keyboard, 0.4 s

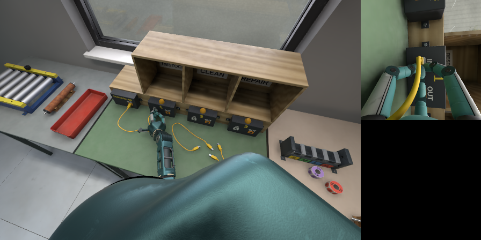R -143 719 516, -12 11 99, 55 -82 16, 3, tips 0 -11 150, 11 6 151, 5 -3 145. Base. Head -43 57. Camera 768, 0 84 55, 100 0 0

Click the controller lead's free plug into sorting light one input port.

> w4 z25
